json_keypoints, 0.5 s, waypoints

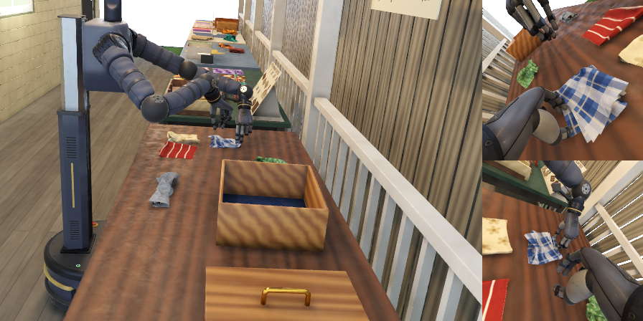R 494 -133 123, 0 0 -100, 70 72 0, 23, tips 15 28 124, 24 66 125, 7 66 125, -10 40 66, -22 39 59. L 608 26 22, 0 2 -100, 9 100 2, 32, tips 15 -23 124, 24 -70 125, 6 -71 125, -10 -40 66, -22 -39 59. Base. Camera 325 -2143 686, 13 93 -33, 99 -11 8
{"right": {"points": [494.2, -132.7, 243.0, 479.4, -148.2, 123.0, 509.6, -117.2, 123.1], "thumb": [15.3, 27.8, 124.0], "index": [23.8, 66.2, 125.3], "middle": [6.5, 65.9, 125.1], "ring": [-9.8, 40.2, 66.1], "little": [-21.6, 38.9, 59.4]}, "left": {"points": [607.7, 24.4, 141.7, 610.1, 52.3, 22.1, 605.3, 0.4, 21.3], "thumb": [15.0, -23.3, 124.5], "index": [23.6, -70.3, 125.0], "middle": [6.0, -70.5, 125.4], "ring": [-10.1, -40.0, 66.0], "little": [-21.7, -38.7, 59.2]}, "base": [0.0, 0.0, 0.000]}

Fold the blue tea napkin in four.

{"right": {"points": [494.1, -132.7, 243.1, 479.2, -148.3, 123.0, 509.5, -117.2, 123.1], "thumb": [15.2, 27.6, 124.0], "index": [23.7, 65.8, 125.4], "middle": [6.6, 65.8, 125.0], "ring": [-9.9, 40.2, 65.6], "little": [-20.9, 38.8, 59.0]}, "left": {"points": [607.2, 24.7, 134.8, 609.9, 52.7, 15.3, 605.2, 1.0, 14.4], "thumb": [15.2, -23.7, 124.5], "index": [23.6, -70.4, 125.0], "middle": [6.0, -70.0, 125.3], "ring": [-10.2, -40.0, 65.3], "little": [-21.1, -38.9, 58.9]}, "base": [-0.1, 0.0, 0.000]}
